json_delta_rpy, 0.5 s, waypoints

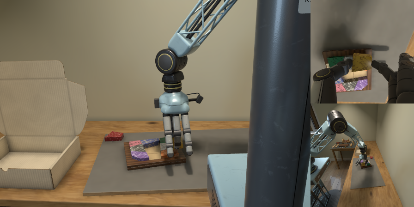R 623 281 90, -5 -2 -100, -99 -11 5, 50, tips 0 -38 176, 30 109 170, 0 35 178, -30 107 171. Base. Camera -297 301 544, 94 4 -33, 3 -100 -5

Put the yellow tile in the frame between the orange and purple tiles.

{"arm": {"position": {"x": -4.8, "y": 76.3, "z": -11.9}, "rotation": {"roll": 0.2, "pitch": -0.3, "yaw": 0.5}, "grip": 0.23, "thumb": {"thumb_x": 0.0, "thumb_y": 14.1, "thumb_z": -3.1}, "index": {"index_x": 0.0, "index_y": 0.3, "index_z": 0.0}, "middle": {"middle_x": 0.0, "middle_y": -21.5, "middle_z": -6.0}, "ring": {"ring_x": 0.0, "ring_y": 0.9, "ring_z": -0.4}}, "base": {"forward": 0.2, "left": 0.0, "turn_left": 0.0}}
